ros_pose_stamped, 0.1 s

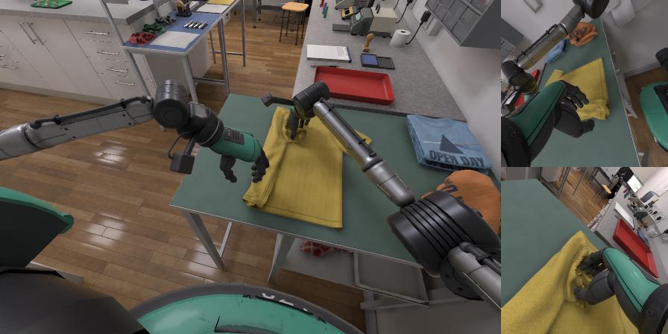R 622 20 919, 0 0 -100, 99 11 0, 38, tips 15 21 125, 21 73 125, 4 73 125, -13 74 121, -28 76 109. L 343 106 1002, 0 0 -100, -36 93 0, 34, tips 15 -22 124, 21 -71 125, 4 -72 126, -12 -72 122, -28 -73 109. Base. Head 15 50. Camera 93 20 1383, 59 17 -79, 26 -97 -1
right_pose: {position: {x: 0.6223, y: 0.0200, z: 0.9185}, orientation: {x: 0.667, y: 0.745, z: -0.001, w: 0.002}}
right_gripper: {position: 0.0376}
right_thumb: {thumb_x: 0.0152, thumb_y: 0.0206, thumb_z: 0.1245}
right_index: {index_x: 0.0212, index_y: 0.0732, index_z: 0.1248}
right_middle: {middle_x: 0.0040, middle_y: 0.0731, middle_z: 0.1251}
right_ring: {ring_x: -0.0126, ring_y: 0.0735, ring_z: 0.1214}
right_little: {little_x: -0.0277, little_y: 0.0756, little_z: 0.1093}
left_pose: {position: {x: 0.3428, y: 0.1063, z: 1.0020}, orientation: {x: 0.182, y: -0.983, z: 0.001, w: 0.000}}
left_gripper: {position: 0.0341}
left_thumb: {thumb_x: 0.0148, thumb_y: -0.0222, thumb_z: 0.1244}
left_index: {index_x: 0.0213, index_y: -0.0710, index_z: 0.1253}
left_middle: {middle_x: 0.0040, middle_y: -0.0715, middle_z: 0.1255}
left_ring: {ring_x: -0.0124, ring_y: -0.0717, ring_z: 0.1218}
left_little: {little_x: -0.0278, little_y: -0.0734, little_z: 0.1091}
base: {forward: 0.0000, left: 0.0000, turn_left: 0.000}
head: {pan: 0.263, tilt: 0.872}

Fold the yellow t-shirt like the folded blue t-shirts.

right_pose: {position: {x: 0.6223, y: 0.0200, z: 0.9182}, orientation: {x: 0.667, y: 0.745, z: -0.001, w: 0.002}}
right_gripper: {position: 0.0289}
right_thumb: {thumb_x: 0.0157, thumb_y: 0.0297, thumb_z: 0.1230}
right_index: {index_x: 0.0212, index_y: 0.0701, index_z: 0.1248}
right_middle: {middle_x: 0.0040, middle_y: 0.0709, middle_z: 0.1251}
right_ring: {ring_x: -0.0126, ring_y: 0.0686, ring_z: 0.1214}
right_little: {little_x: -0.0277, little_y: 0.0706, little_z: 0.1093}
left_pose: {position: {x: 0.3429, y: 0.1062, z: 1.0020}, orientation: {x: 0.182, y: -0.983, z: 0.001, w: 0.001}}
left_gripper: {position: 0.0342}
left_thumb: {thumb_x: 0.0149, thumb_y: -0.0220, thumb_z: 0.1244}
left_middle: {middle_x: 0.0040, middle_y: -0.0712, middle_z: 0.1256}
left_ring: {ring_x: -0.0124, ring_y: -0.0716, ring_z: 0.1217}
left_little: {little_x: -0.0277, little_y: -0.0733, little_z: 0.1090}
base: {forward: 0.0001, left: -0.0001, turn_left: 0.000}
